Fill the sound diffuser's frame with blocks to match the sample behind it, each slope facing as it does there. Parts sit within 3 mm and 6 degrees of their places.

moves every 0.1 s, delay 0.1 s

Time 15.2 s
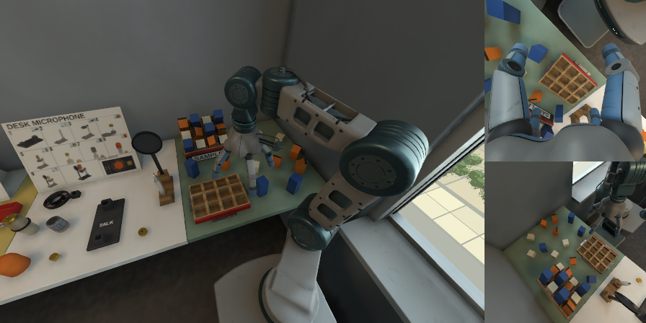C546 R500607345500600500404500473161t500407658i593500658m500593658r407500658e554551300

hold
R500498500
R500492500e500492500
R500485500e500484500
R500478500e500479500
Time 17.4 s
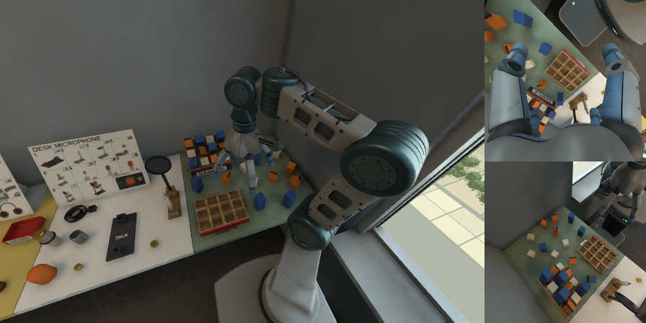C546 R500607345500600500404500473161t500407658i593500658m500593658r407500658e555551300

B530500500
B534500500
B526500500
hold
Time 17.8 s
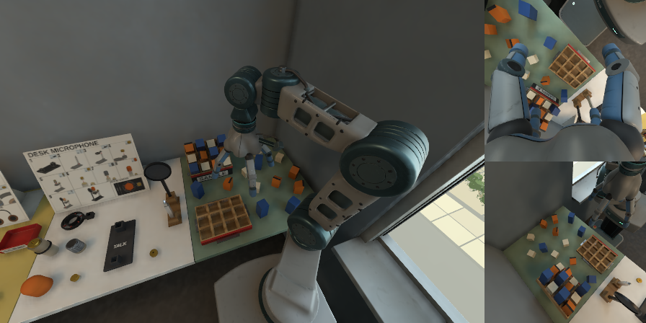C546 R500608345500600500404500473161t500407658i593500658m500593658r407500658e554551300

hold
hold
hold
hold
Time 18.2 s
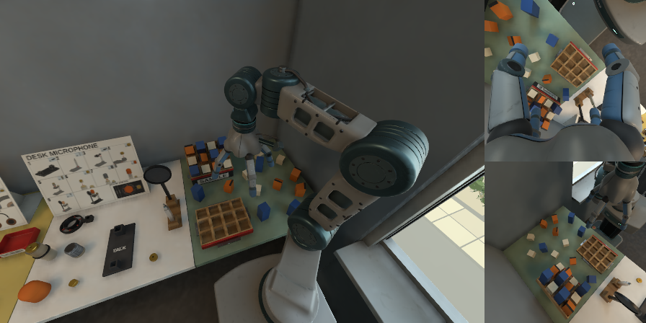C546 R500607345500600500404500473161t500407658i593500658m500593658r407500658e555551300

hold
hold
hold
R502504509t500507500i493500500m500493500r507500500e491504493
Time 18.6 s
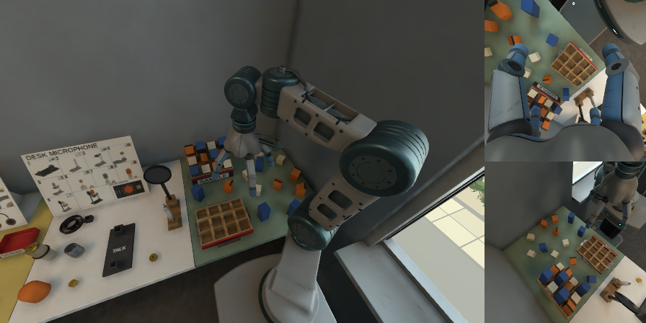C546 R500607345500600500404500473161t500407658i593500658m500593658r407500658e555551300

R504510518500499500500t500512500i488500500m500488500r512500500e481507486
R505517529500497500500t500511500e475504492
R509519538500496500500t500511499i489500499m500489499r511500499e476498507
R514525549501496500500t500511500i489500500m500489500r511500500
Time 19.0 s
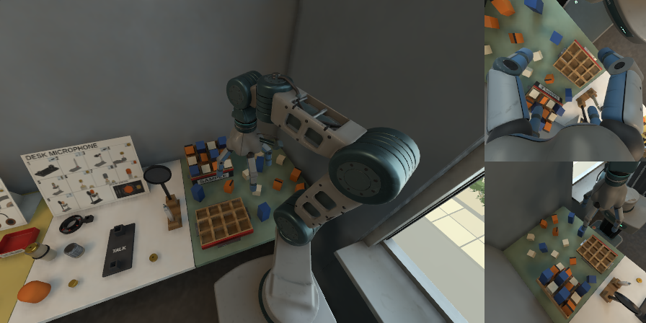C546 R502612352500600499404500471147t500418658i583500658m500583658r417500658e549552297

R514530556501495499500t500511500i489500500m500489500r511500500
R513532558502493499500t500512500i488500500m500488500r512500500
R514533558502493500500t500511500i489500500m500489500r511500500
R515533558502493500500t500511500i489500500m500489500r511500500
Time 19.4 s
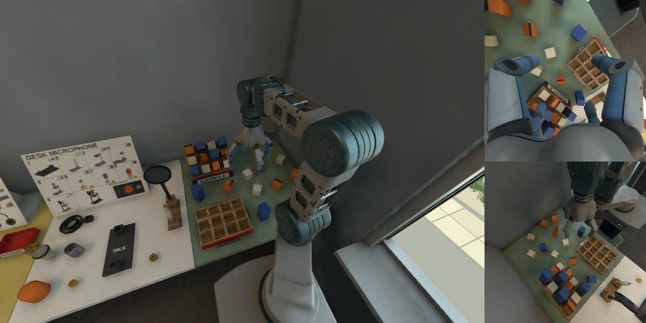C546 R507623374500600499407499463121t500431658i571500658m500571658r429500658e540550311

R514533559502492500500t500512500i489500500m500489500r511500500
R514534559502492500500t500512500i489500500m500489500r511500500
R514534559502492500500t500512500i488500500m500488500r512500500
R514533559502492500500t500512500i488500500m500488500r512500500
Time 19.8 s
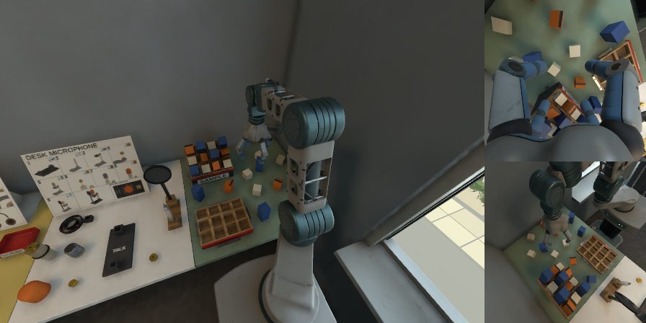C546 R513637398500600499412499453094t500445658i558500658m500558658r442500658e535555332

R513533559502492500500t500512500i488500500m500488500r512500500
R514534558502492499500t500511500i488500500m500488500r512500500
R514535557502493500500t500506500i489500500m500489500r511500500
R512538554502494500500t500504500i494500500m500494500r506500500
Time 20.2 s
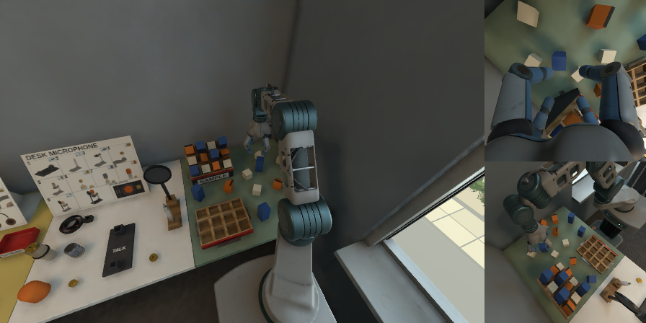C546 R519651422500600499418500443066t500460658i544500658m500544658r456500658e532569354

R512542550502494500500i498500499m500498499r502500499
R509544538502495500500t500501500i498500500m500498500r502500500
R506542526501497500500
R503533515502498500500i498500500m500498500r502500500
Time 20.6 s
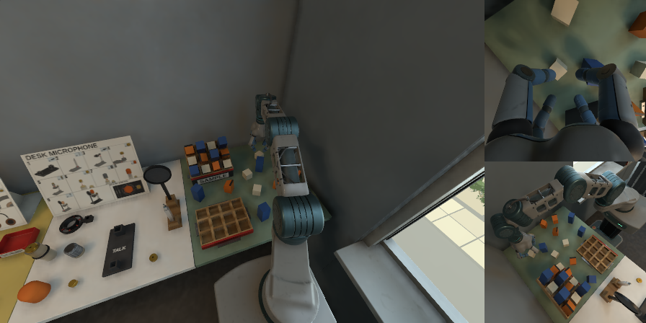C546 R524670443500600499424499436055t500464658i538500657m500538657r462500657e530597373

R501525507
R500514502
R500506501
hold
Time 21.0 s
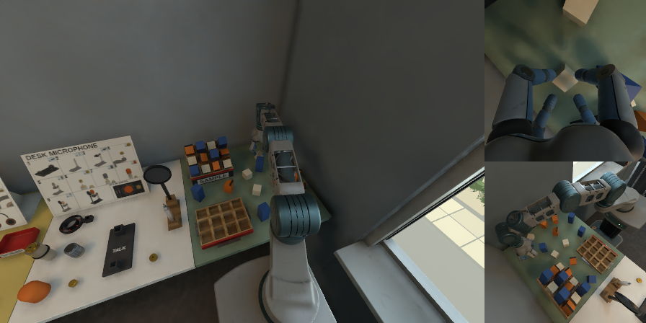C546 R525679446500600501424500435054t500464658i537500657m500537658r463500658e530601374

hold
hold
R500507500499500499500
R501514500499499499500t500506500i494500500m500494500r506500500
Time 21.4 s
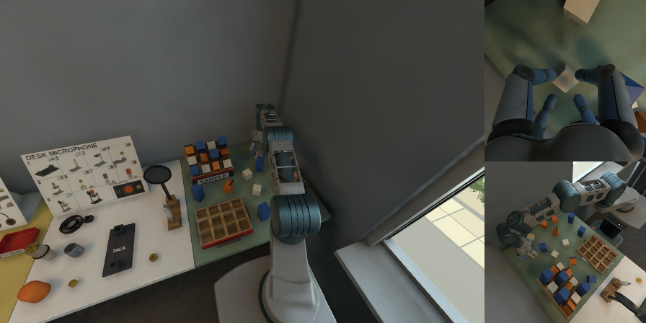C546 R525679446500600501424500435054t500464658i537500657m500537657r463500658e530601374

R501515500t500505500i496500500m500496500r504500500
R501511500t500505498i494500498m500493498r507500498
R500506500t500505500i496500500m500496500r504500500
R499503500t500505500i496500500m500496500r504500500
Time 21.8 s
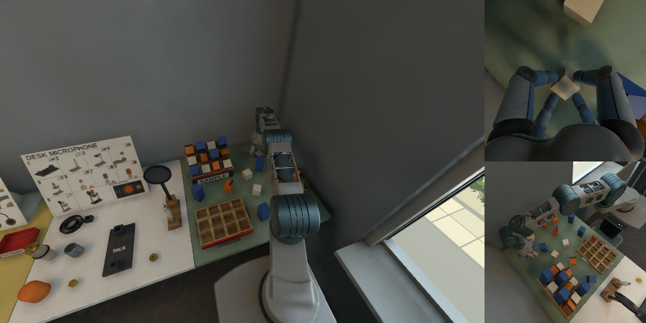C546 R525685446501600500425500434042t500470657i531500657m500531657r469500657e529605375

R500501500t500503501m500497501r503500501
Rt500504500i496500500m500496500r504500500
Rt500499500i496500500m500501500r504500500
Rt500501499i499500499m500498499r501500499
Rt500504498i495500498m500493497r505500498
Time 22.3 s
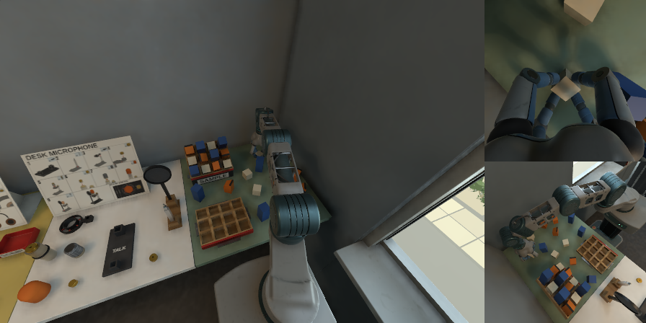C546 R525685446501600500425500434039t500472658i529500658m500530658r472500658e530605375

R500495500t500508497i490500496m500488496r510500496
R500485500t500509497i488500495m500486495r512500495
R500471500m500487495
R500458500
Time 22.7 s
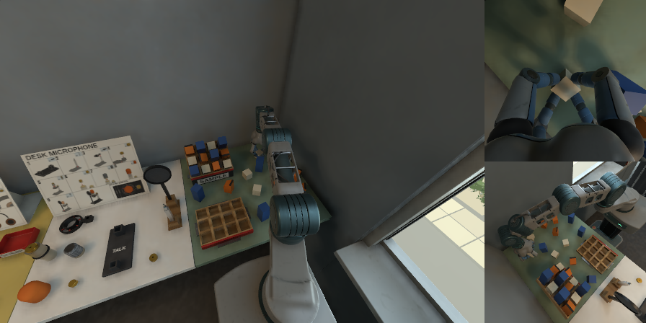C546 R525681446501600500425500434035t500474657i528500657m500528657r473500657e530604375

R499452497
R496453492500501500500
R492460483500503500500
R486469472499504500500
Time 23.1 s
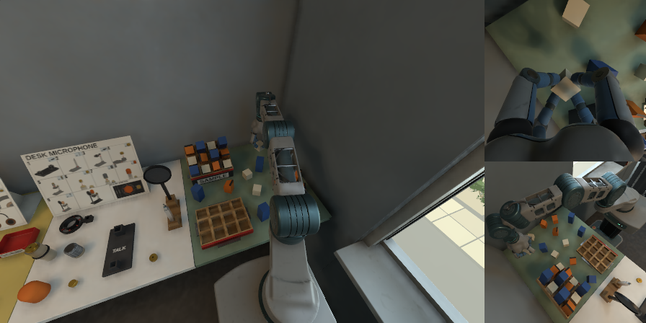C546 R524662444500600501424501435035t500474657i527500657m500528657r473500657e529594372

R479480460499504500500
R474491450499506500500e500454462
R472500444500507500500
R472506443499507500500
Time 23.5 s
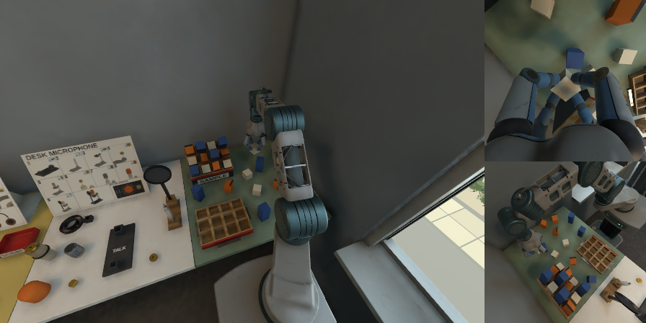C546 R513655423501600501419501442035t500474657i527500657m500528657r473500657e529570355

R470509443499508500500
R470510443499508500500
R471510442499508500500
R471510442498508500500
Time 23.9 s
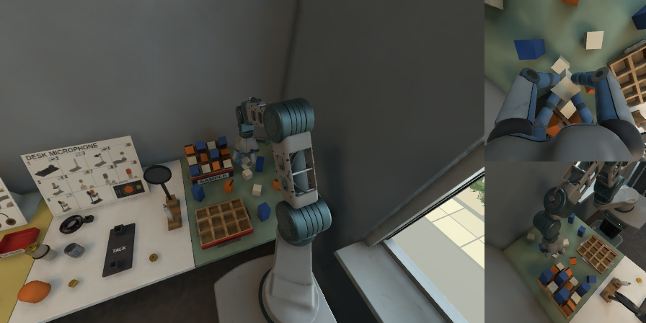C546 R502659402501600501413502450035t500474657i527500657m500528657r473500657e527562344

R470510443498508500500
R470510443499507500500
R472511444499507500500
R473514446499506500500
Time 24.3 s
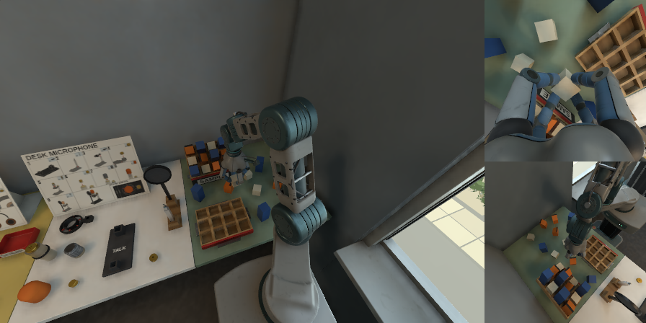C546 R488664375501600501408502462035t500474657i527500657m500528657r473500657e522555329

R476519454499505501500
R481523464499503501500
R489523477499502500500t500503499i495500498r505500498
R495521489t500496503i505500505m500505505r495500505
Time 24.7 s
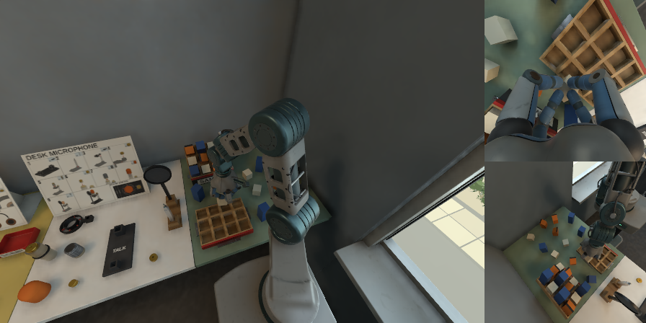C546 R480673359501600500406501467016t500482654i517500653m500516653r484500653e516555326

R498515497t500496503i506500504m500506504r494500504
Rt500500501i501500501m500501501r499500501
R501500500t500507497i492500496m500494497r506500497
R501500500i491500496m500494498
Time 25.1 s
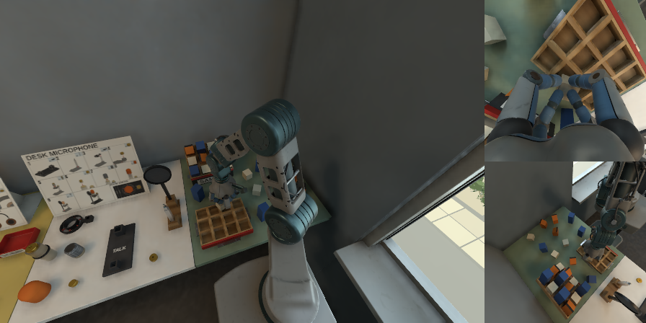C546 R480676359501600500405501467017t500481656i519500655m500517654r483500654e514556327

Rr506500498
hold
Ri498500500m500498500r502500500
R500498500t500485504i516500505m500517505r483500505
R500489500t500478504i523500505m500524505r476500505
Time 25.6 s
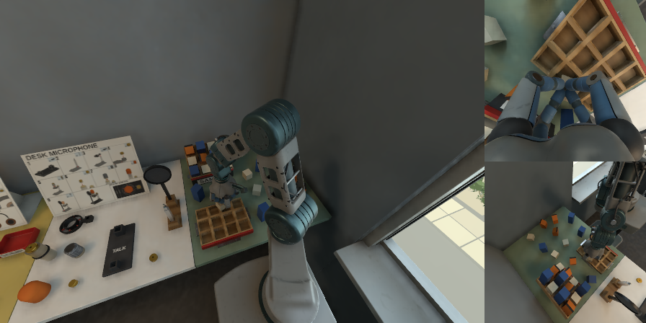C546 R480676359501600500405501467008t500485654i513500653m500512653r488500653e514556327

R499481500500497500500
R495480501500488500500
R492485502500480500500
R489495502500477500500i502500500
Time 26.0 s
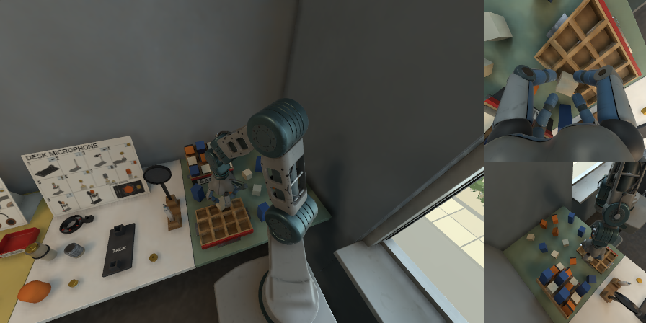C546 R479670359501600500408501461051t500464658i534500657m500535658r465500657e517554325

R490505502500479501500
R493512501500485501500
R497513501500492500500
R499508500500497500500
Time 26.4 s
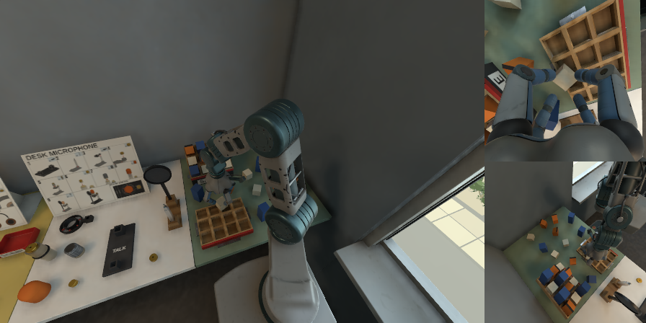C546 R475671359500600500424500435054t500464658i536500657m500536658r464500658e514556327

hold
hold
hold
R501498500t500501500
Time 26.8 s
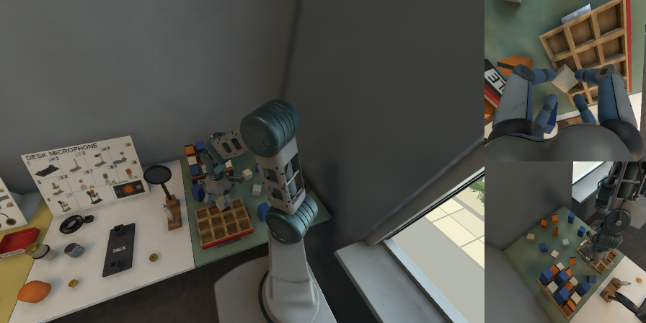C546 R475673359500600500425500434054t500464658i536500657m500536658r464500658e513556327

R500490500
R499483499501500499500
R495483496507499492500
R490489491513500485500t500501500i499500500m500498500r501500500
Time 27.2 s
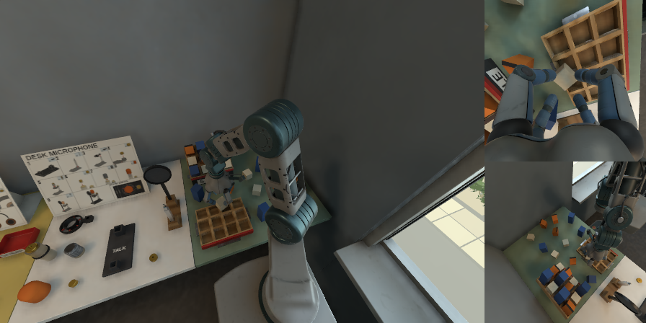C546 R475668359502600502425503434053t500464658i536500657m500536658r464500658e514554323

R486499489518500480500i498500500r502500500
R487507489520500478500
R490511491519500479500r501500500
R492512493516500483500
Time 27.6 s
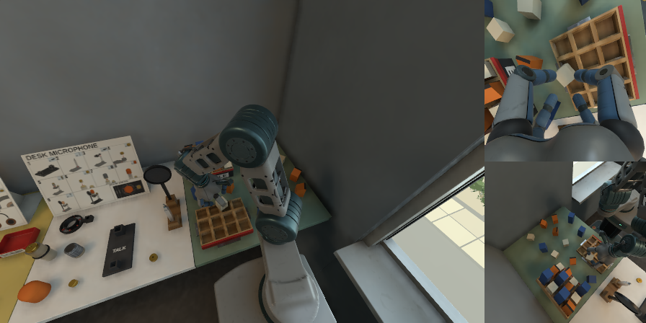C546 R471667356525594522430534437050t500465658i535500657m500535658r465500658e499556318

R496513496511500488500
R499513498507500492500
R500508499504499496500
hold
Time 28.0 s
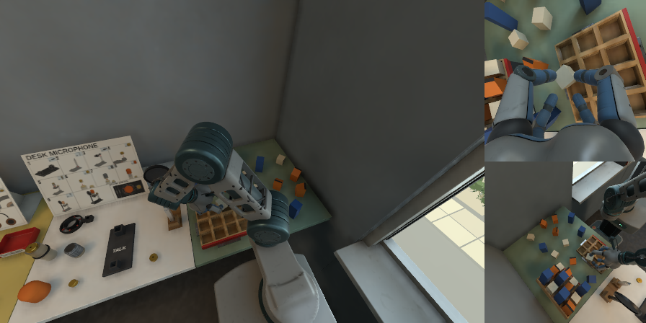C546 R470672355542583537438556445050t500465658i534500657m500534658r465500658e480562314

hold
hold
hold
R502505502
